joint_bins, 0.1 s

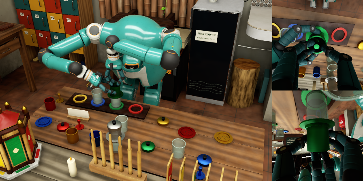R joints 72 65 -47 123 115 -51 -138, 370 -10 886, -22 82 -54, -97 -26 0, 48, tips 0 -32 145, 12 33 146, -12 32 146. L joints 116 41 -65 117 -81 97 -167, 369 -4 928, 0 -1 -100, -1 100 -1, 15, tips 0 17 145, 12 -16 146, -12 -15 146. Torso joints 383. Base. Camera 1580 525 1723, -80 -27 -54, -31 95 -2

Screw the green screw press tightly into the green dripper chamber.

128 128 128 128 128 128 128 67 128 128 128 128 128 128 128 128 128 130 129 127 129 129 127 155 39 128 128 128 128 128 128 128 128 128 128 128 128 128
